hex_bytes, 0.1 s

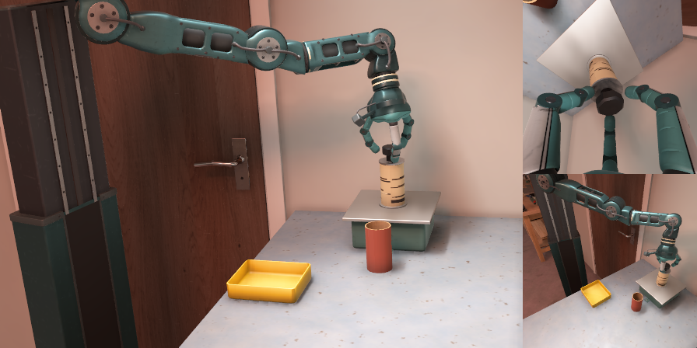R 263 467 1699, 7 95 30, -9 -30 95, 54, tips 0 -35 152, 30 17 153, -31 18 153. Base. Camera 1570, -2 28 96, 100 8 0

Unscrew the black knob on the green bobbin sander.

80E8068077F972CAB2A2C800800800800800800800800800800800800
